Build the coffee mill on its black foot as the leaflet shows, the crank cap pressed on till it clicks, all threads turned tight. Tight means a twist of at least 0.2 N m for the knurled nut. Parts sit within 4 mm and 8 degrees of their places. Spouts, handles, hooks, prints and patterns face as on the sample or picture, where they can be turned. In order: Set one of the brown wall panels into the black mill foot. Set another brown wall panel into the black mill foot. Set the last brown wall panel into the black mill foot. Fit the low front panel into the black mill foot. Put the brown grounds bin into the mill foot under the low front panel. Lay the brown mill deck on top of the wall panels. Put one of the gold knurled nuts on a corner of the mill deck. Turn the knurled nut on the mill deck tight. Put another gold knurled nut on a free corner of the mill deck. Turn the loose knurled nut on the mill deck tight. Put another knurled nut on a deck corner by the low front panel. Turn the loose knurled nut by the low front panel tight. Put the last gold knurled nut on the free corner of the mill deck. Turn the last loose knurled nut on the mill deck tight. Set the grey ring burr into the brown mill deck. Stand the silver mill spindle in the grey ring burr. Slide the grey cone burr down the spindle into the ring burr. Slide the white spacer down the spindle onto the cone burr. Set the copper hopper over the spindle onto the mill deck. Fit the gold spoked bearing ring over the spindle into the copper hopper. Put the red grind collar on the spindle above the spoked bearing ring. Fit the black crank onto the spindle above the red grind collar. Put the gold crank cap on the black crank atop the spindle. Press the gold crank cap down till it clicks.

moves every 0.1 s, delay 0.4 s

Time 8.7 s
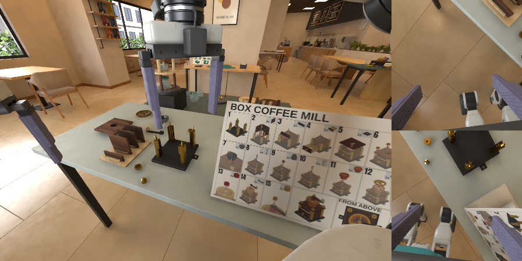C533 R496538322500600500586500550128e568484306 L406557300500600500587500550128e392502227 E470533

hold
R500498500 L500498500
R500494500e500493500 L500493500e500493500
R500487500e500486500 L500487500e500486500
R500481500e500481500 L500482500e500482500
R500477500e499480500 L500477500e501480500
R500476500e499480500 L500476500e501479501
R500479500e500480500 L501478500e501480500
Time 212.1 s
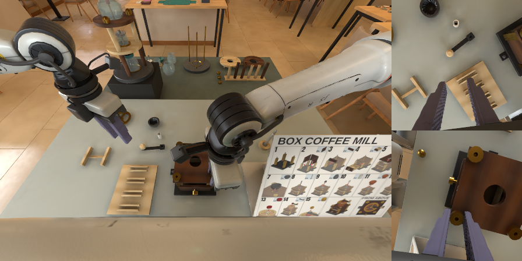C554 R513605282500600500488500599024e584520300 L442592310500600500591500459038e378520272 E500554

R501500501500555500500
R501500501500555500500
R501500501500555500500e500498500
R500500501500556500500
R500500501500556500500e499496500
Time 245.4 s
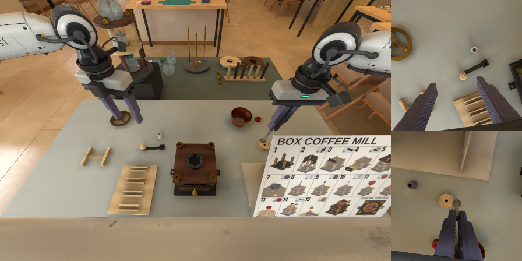C554 R563593321501600500400501500006e621521274 L442592330500600500597500475072e385520281 E500554

R457480484
R457479484
R456480483e469480516
R455484483
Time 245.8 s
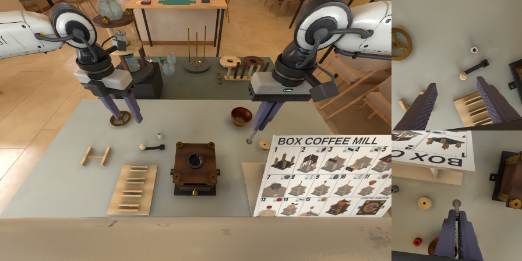C554 R544584314501600500400501501006e612515283 L442592330500600500597500475072e385520281 E500554

R454489483500501501500
R453496482
R454502483
R459506485
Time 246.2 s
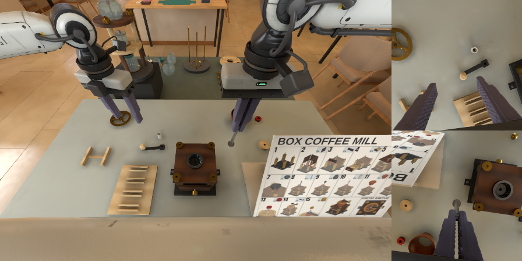C554 R524576306501600500400501501006e597507291 L442592330500600500597500475072e385520281 E500554

R468507488
R482504493
hold
hold
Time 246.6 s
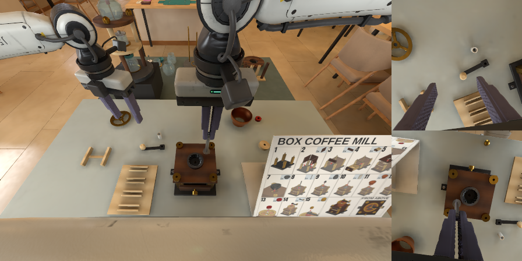C554 R504576299501600500400501501006e579504297 L442592330500600500597500475072e385520281 E500554

R501500500
hold
hold
R501510499
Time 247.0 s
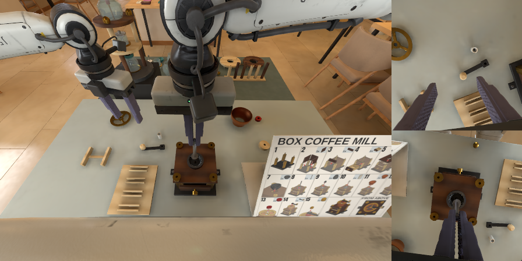C554 R499577297500600500400500501006e574504298 L442592330500600500597500475072e385520281 E500554

R501519498499499500500
R500518499
R500513500
R500510500
R500508499
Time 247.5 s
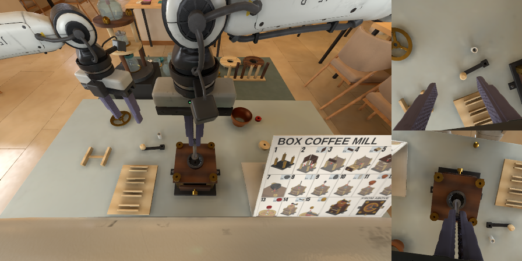C554 R500580297500600500400500501006e575506299 L442592330500600500597500475072e385520281 E500554

hold
R500501500
hold
hold
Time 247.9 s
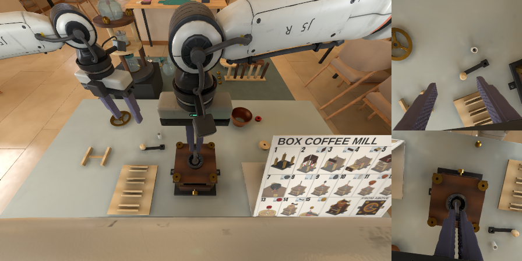C554 R500586296500600499400500501006e574508300 L442592330500600500597500475072e385520281 E500554

R500500500500500500520
hold
hold
hold
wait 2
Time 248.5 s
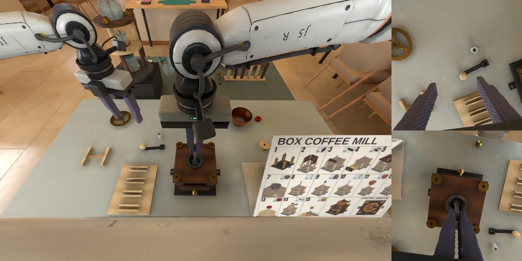C554 R500587296500600499400500500006e574509300 L442592330500600500597500475072e385520281 E500554

R500494500
R500483501
R506476504
R515476510499499500500
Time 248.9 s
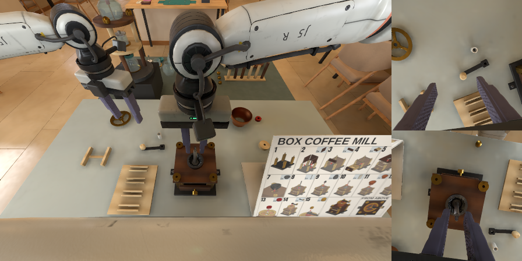C554 R500587296500600499400500500026e574509300 L442592330500600500597500475072e385520281 E500554

R525486518497498500518
R535502523496497500500e530508494
R541515524495497499500
R541519523496497499500
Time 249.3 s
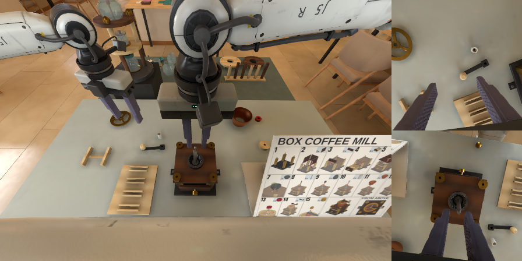C554 R503578299500600499400500500026e578505298 L442592330500600500597500475072e385520281 E500554

R541521521496496500500
R542522519496496500500
R544522517496497499500
R545522515496497499500
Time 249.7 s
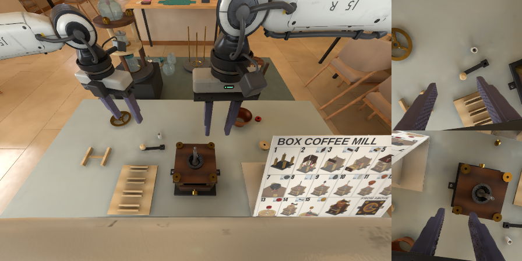C554 R520582309500600492400500495044e592511295 L442592330500600500597500475072e385521281 E500554

R545522512496497499500
R545522510496497499500
R546522508496496499500
R546521506496496499500e516507487
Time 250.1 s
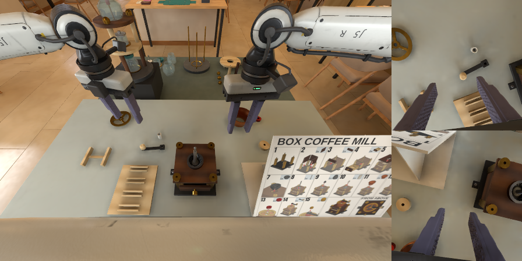C554 R539592317501599485401499490044e604520290 L442592330500600500597500475072e385521281 E500554

R546521503496497499500
R546521502496497498500 L500500500
R547522499496496498500
R547522497496496499500
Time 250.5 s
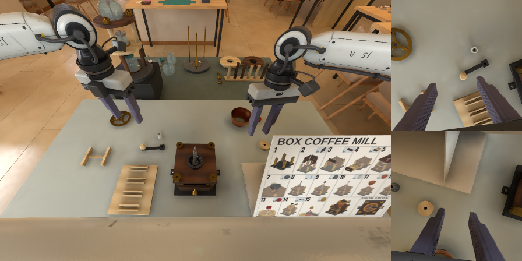C554 R560602320503598478401499484044e613525284 L442592330500600500597500475072e385520281 E500554

R547521495496497499500
R547521493497497498500
R543520492497497498500
R537517492497498499500
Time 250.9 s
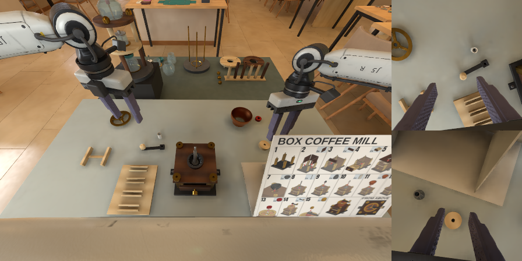C554 R581611320505596472402499479044e619529279 L442592330500600500597500475072e385520281 E500554

R526512494498498499500
R511505497
hold
hold
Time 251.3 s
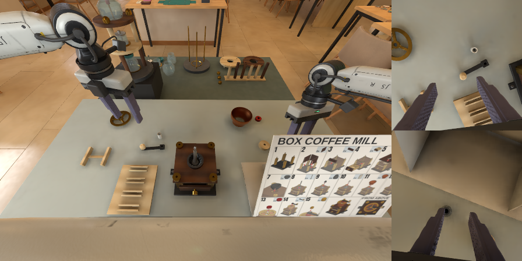C554 R600620317508594467403499475044e623533273 L442592330500600500597500475072e385520281 E500554

R500500501
Re499495503
Re497489504 Le500499500
Re497486503
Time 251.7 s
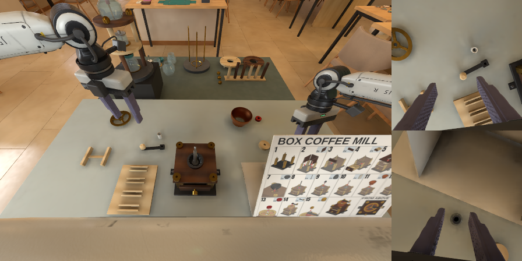C554 R603621316509594467403500474044e624534272 L442592330500600500597500475072e385520281 E500554

Re497488503
hold
hold
hold
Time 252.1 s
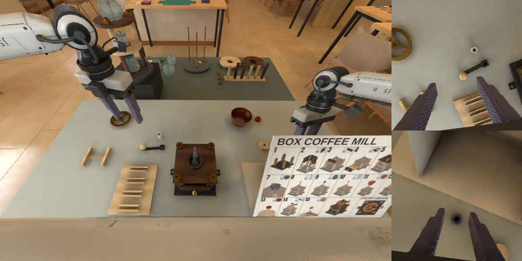C554 R603622316509594467403500474044e623530274 L442592330500600500597500475072e385520281 E500554

R498511500
R497522500
R498524500e494507508
R500521500500501500500
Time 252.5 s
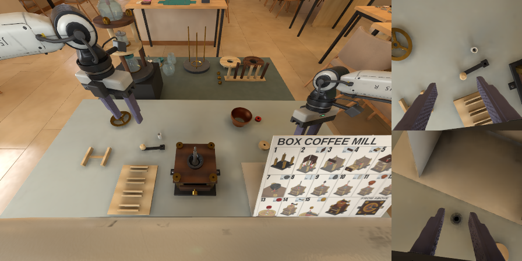C554 R603622316509594467403500474044e622529274 L442592330500600500597500475072e385520281 E500554

R500512500
R500504500
hold
R500500500500500500460
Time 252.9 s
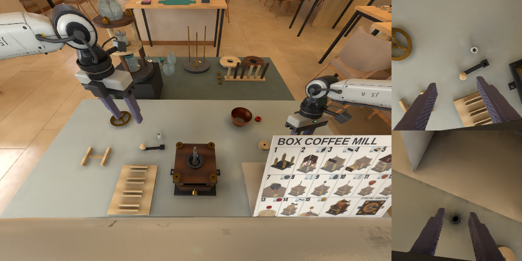C554 R602631316509594466403500475044e620532277 L442592330500600500597500475072e385520281 E500554

R500500500500500500460
R500500500500500500460
hold
R500500500500500500474
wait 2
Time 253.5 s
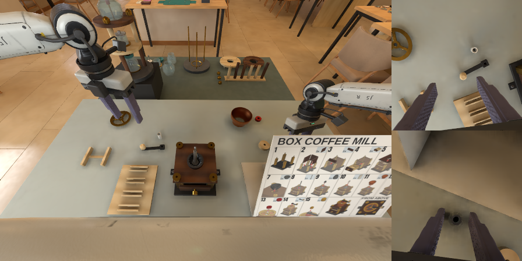C554 R602632316509594466403500475034e620532277 L442592330500600500597500475072e385520281 E500554

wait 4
R495485501
R487471503
R473468506
R460472508
R454474508
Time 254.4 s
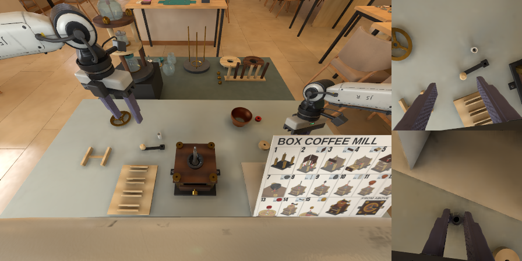C554 R601630316509594466403500475025e620531277 L442592330500600500597500475072e385520281 E500554

R453475506e480486518
R452476504
R452476502
R452476499
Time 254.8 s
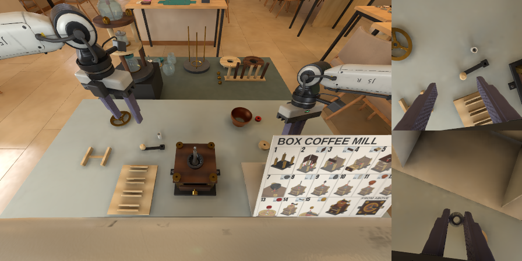C554 R585617319509594467403500475025e616526282 L442592330500600500597500475072e385520281 E500554

R452476497
R453476495
R453477493
R453477490500499501500e474486511
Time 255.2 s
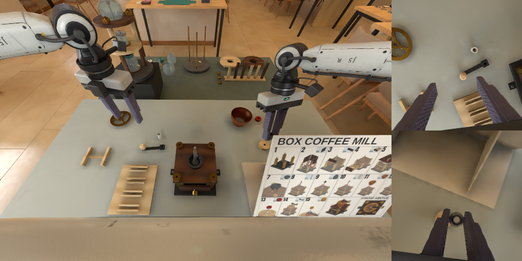C554 R564606320509594467403500475025e606521289 L442592330500600500597500475072e385520281 E500554

R454476487
R455475485
R456476483
R456477481
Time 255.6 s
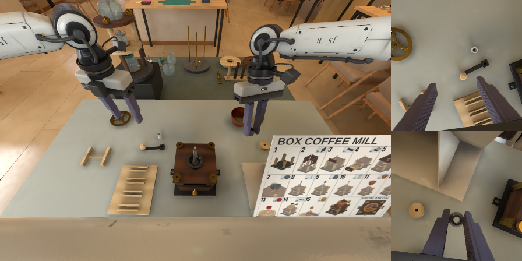C554 R543595317509594467403500474025e595515295 L442592330500600500597500475072e385520281 E500554

R456477479
R457479476
R459483474
R463490475e472490501
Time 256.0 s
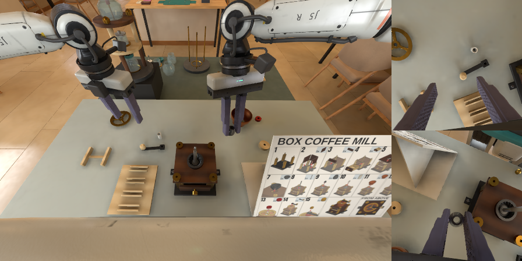C554 R523585309509594467403500474025e583510298 L442592330500600500597500475072e385520281 E500554

R469497479
R483500488
R495500496
hold
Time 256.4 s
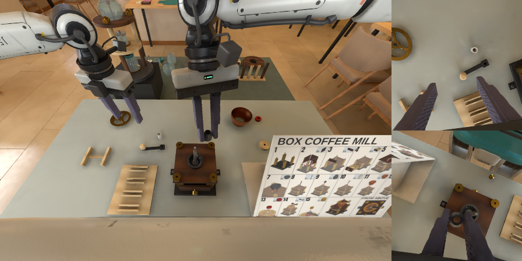C554 R504577298509594467403500474025e570504299 L442592330500600500597500475072e385520281 E500554

hold
R500505501
R500510501
R500513501
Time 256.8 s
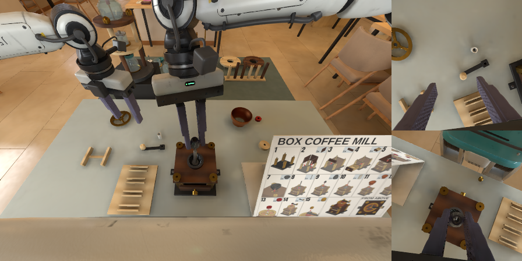C554 R500577295509594467403500474025e566504299 L442592330500600500597500475072e385520281 E500554

R500513500
R500512499
R500511500
R500510500
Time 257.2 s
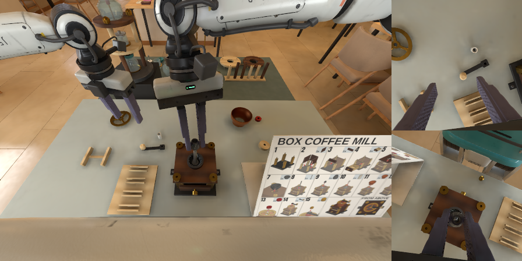C554 R500581295509594467403500474025e566506300 L442592330500600500597500475072e385520281 E500554

R500508500
hold
hold
hold
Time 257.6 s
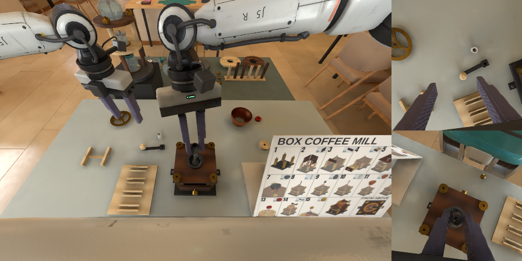C554 R500586295509594467403500474024e566508301 L442592330500600500597500475072e385520281 E500554

R500510500
R500522500
R500529500
R500529500
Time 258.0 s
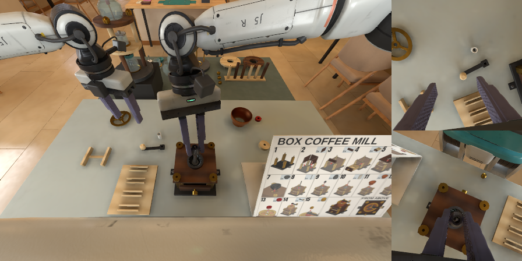C554 R500587295509594467403500474025e566509301 L442592330500600500597500475072e385520281 E500554

R500523500
R500515500500500500514
R500507500
R500502501
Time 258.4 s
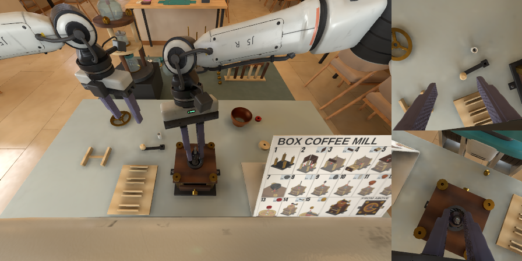C554 R500599295509594466403500474025e565515303 L442592330500600500597500475072e385520281 E500554

hold
R500500500
hold
hold
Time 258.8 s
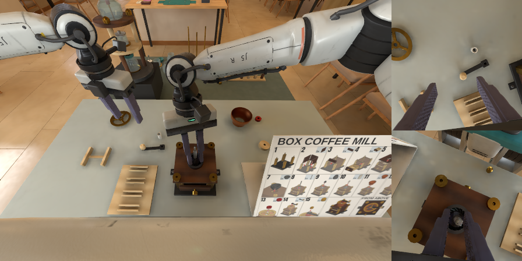C554 R500603295509594466403500474025e564517303 L442592330500600500597500475072e385520281 E500554

hold
R500488500
R500476500 L501502500500500500464
R500467500 L507511503
R501462500 L514521506
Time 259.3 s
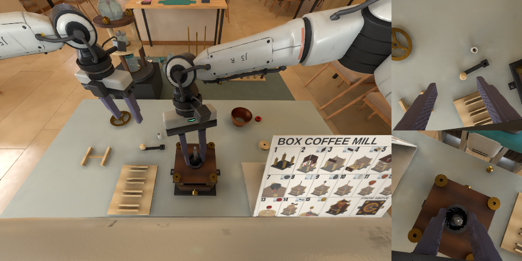C554 R500603295509594466403500474039e564517303 L442592330500600500597500475072e385520281 E500554

R502455502 L520530509
R506452504501500500500e506474490 L523535510e519511518
R519462512503500501500 L524537510e521511518
R534475520505500501500 L524536510501501499500
